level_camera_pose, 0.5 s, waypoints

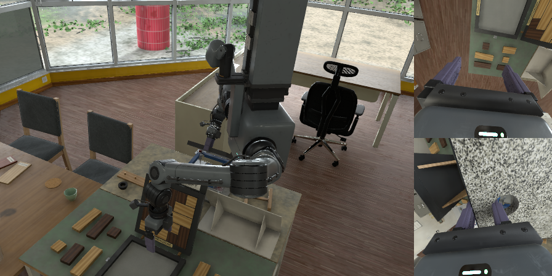R 64 1119 1581, -27 77 -57, 34 63 70, 39. L -115 941 782, 0 100 0, 46 0 89, 94. Base. Camera 1413, 3 55 83, 100 -5 0
R516780645473577443534563570039 L471735445500600500546500589094 B500500500

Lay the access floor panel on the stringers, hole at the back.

R511805636491598481543521588000 L471735446
